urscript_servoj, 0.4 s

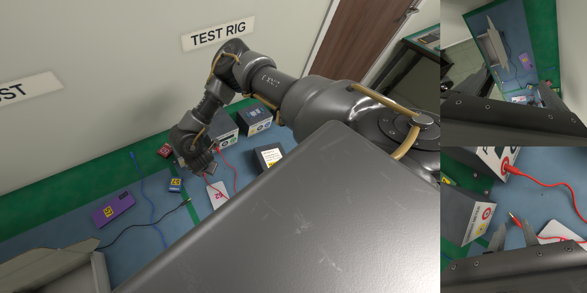R joints 76 17 -127 106 -66 -39 -116, 434 -217 58, 26 -19 -95, -86 -49 -14, 34. L joints 137 35 -124 112 -72 33 -150, 480 279 482, 0 0 -100, 76 -65 0, 110. Torso joints 887. Base. Camera 105 -44 770, 43 -34 -84, -62 -79 0
servoj([1.3277, 0.2988, -2.2203, 1.8498, -1.1454, -0.6801, -2.0255]) # right
rq_move(177) # right
servoj([2.3892, 0.6031, -2.1645, 1.9507, -1.2546, 0.5733, -2.6099]) # left
rq_move(0) # left
set_torso([0.887])
set_base([0.000, 0.000, 0.0000])

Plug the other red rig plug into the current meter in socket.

servoj([1.3304, 0.2837, -2.2305, 1.8520, -1.1656, -0.6846, -2.4228]) # right
servoj([2.3893, 0.6030, -2.1647, 1.9499, -1.2549, 0.5736, -2.6106]) # left
set_base([0.000, 0.000, 0.0002])
